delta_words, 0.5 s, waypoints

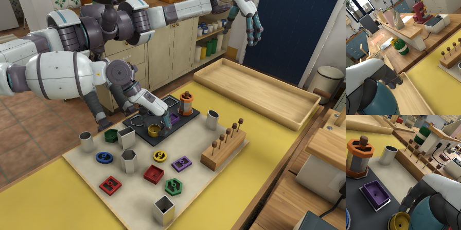R -42 600 637, 0 100 0, 94 0 -34, 40, tips 22 26 153, 30 86 155, 5 86 154. L 291 356 953, 0 100 0, -62 0 78, 119, tips 21 14 152, 30 -130 154, 6 -130 154. Camera 651, 3 64 76, 100 -4 0

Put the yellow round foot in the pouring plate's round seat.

R left 1 down 5 away 1 tipaway 0 close 15t501508499i499495499m500498500 L away 1
